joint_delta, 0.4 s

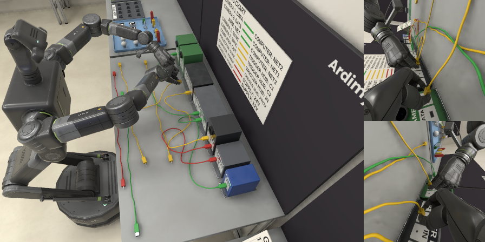R joints 111 6 -110 74 75 -27 -18, 648 116 944, 70 -2 -71, 3 100 0, 2, tips 15 35 124, 16 61 125, 7 45 63, -10 42 56, -22 42 51. L joints 108 54 -106 87 120 -31 -87, 649 238 941, 70 2 -71, -3 100 0, 4, tips 15 -34 124, 16 -60 126, 7 -45 63, -10 -43 56, -22 -42 51. Torso joints 213. Base. Camera 443 -815 1777, 15 61 -78, 97 -23 0

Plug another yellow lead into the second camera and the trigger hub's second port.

R472476505441546521426498t502516495i503483494m500500500r500500500l500500500 L460482534454534482428496t501492498i501508498m500500501r500501501l500500500 B500500500
